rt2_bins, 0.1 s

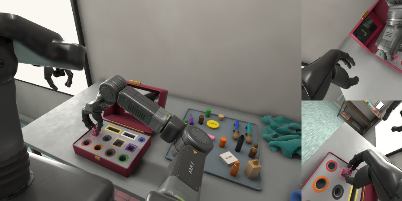R 446 145 82, 0 1 -100, 13 99 1, 21, tips 16 28 124, 24 64 125, 6 64 125, -10 43 56, -22 42 51. L 482 297 223, 0 0 -100, -90 44 0, 32, tips 15 -23 125, 24 -71 125, 6 -70 125, -10 -40 66, -22 -39 60. Base. Camera -7 -254 559, 80 29 -53, 34 -94 0

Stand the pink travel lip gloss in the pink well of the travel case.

0 128 123 139 130 128 127 184 128 128 128 128 129 128 128 129 128 128 127 129 128 127 129 128 128 128 128 128 128 170 128 128 128 128 128 128 128 128 128 128 128 128 128 128 128 128 128 128
